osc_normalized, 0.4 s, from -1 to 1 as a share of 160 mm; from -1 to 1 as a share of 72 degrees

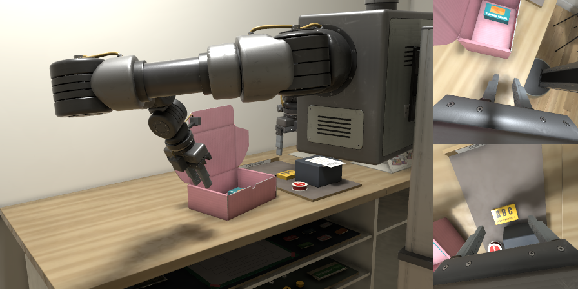R 530 -359 109, 9 -1 -100, -17 -99 0, 93. L 432 163 139, 2 -50 -87, -100 -4 0, 30. Base. Camera -383 914 492, 69 -69 -23, -71 -70 -3

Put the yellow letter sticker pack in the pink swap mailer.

[-0.002, 0.020, -0.163, 0.000, 0.000, 0.021, -0.68, 0.000, 0.000, 0.000, 0.000, 0.000, 0.000, 0.45, 0.000, 0.000, 0.000]
